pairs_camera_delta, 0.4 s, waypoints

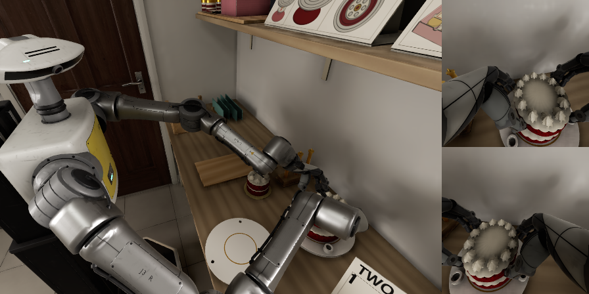R 367 237 687, -3 47 88, 99 -8 8, 80, tips 11 4 134, 23 104 135, 7 96 135, -11 95 131. L 338 177 774, 22 96 18, -89 27 -36, 80, tips 11 -4 134, 24 -100 136, 6 -101 135, -11 -95 131. Base. Camera 709, -2 -82 -58

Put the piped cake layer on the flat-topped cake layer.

R: position x=-1 y=+2 z=+3 rotation rx=+0.1 ry=+0.1 rz=+0.1 grip=-13 thumb thumb_x=+2 thumb_y=+4 thumb_z=+0 index index_x=+1 index_y=-7 index_z=+1 middle middle_x=+0 middle_y=+2 middle_z=+0 ring ring_x=+0 ring_y=+1 ring_z=+0 | L: position x=+0 y=+4 z=-1 rotation rx=+0.0 ry=+0.3 rz=-0.3 grip=-2 thumb thumb_x=+0 thumb_y=-1 thumb_z=+0 index index_x=+1 index_y=+2 index_z=+0 middle middle_x=+0 middle_y=+1 middle_z=+0 ring ring_x=+0 ring_y=+0 ring_z=+0 | base forward=+0 left=+0 turn_left=+0.0
